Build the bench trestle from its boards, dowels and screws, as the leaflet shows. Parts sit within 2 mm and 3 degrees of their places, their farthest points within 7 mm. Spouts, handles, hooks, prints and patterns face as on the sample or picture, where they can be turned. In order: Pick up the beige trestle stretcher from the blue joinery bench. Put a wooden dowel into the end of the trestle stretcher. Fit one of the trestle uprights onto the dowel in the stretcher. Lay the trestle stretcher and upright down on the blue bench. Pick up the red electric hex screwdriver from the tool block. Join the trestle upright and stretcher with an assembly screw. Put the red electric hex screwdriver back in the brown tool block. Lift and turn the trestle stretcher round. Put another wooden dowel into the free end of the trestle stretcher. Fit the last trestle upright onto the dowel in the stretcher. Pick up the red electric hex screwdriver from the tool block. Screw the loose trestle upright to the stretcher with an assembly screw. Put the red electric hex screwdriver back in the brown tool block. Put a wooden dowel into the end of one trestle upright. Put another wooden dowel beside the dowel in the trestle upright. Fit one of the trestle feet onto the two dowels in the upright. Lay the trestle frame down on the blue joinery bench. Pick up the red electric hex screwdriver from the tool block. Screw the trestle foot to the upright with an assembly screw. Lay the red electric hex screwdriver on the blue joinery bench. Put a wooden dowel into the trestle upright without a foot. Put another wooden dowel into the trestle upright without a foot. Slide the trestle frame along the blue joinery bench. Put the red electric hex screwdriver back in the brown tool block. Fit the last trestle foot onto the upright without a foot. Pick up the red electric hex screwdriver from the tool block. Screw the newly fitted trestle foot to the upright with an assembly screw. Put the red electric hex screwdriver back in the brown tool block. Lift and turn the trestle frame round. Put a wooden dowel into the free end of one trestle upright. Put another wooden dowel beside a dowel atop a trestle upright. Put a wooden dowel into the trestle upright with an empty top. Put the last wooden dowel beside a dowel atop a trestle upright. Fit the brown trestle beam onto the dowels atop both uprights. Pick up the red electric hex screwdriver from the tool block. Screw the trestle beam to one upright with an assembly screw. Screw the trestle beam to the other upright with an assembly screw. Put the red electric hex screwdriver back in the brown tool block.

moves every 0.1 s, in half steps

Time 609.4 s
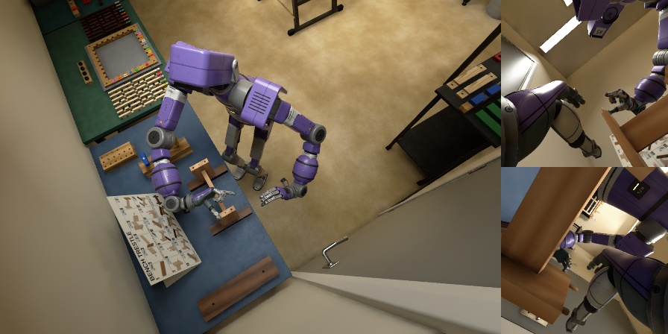C568 R461770314587501451549500587072t515488623i515606623m506543574r490540566e389749384 L499794324415499447502600495087t515504624i521402625m504402625r488402622e559776401

R512470502516522500500t500509501i500484502
R515462506520528497500t500511501i500483501
R515462506521528495500t500512500i500487500
R515464506523530494500t500511500i500488500
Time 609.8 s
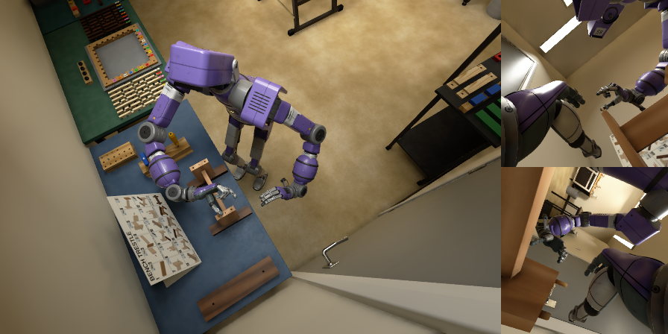C568 R463763314577507437564488576051t515500624i515587625m506543574r490540566e379749390 L499794324415499447502600495087t515504624i521402625m504402625r488402622e559776401

R514466503522530496500t500512500i500487500
R514468503521530495500t500513500i500488500
R512470502521530495500t500511500i500488500
R511472501522530493500t500510500i500488500
